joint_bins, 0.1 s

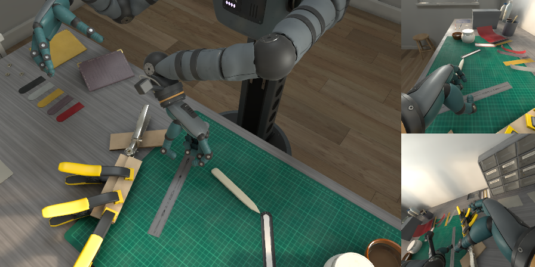R joints 42 34 1 104 73 -79 59, 515 -151 255, 11 91 -40, 99 -14 -5, 96, tips 15 -12 123, 21 106 124, 4 106 125, -13 107 122, -28 104 102. L joints 96 7 -114 87 -108 110 17, 493 109 56, 55 17 -82, 30 -96 0, 23, tips 16 -21 106, 17 -73 108, 6 -44 74, -10 -40 66, -22 -39 59. Torso joints 591. Camera 803 397 721, -48 -37 -80, -61 79 0

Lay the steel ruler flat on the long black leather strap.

128 128 128 128 128 128 128 255 128 128 128 128 128 128 128 128 128 128 128 128 128 128 128 128 128 128 128 128 128 128 61 128 128 128 128 128 128 128 128 128 128 128 128 128 128 128 128
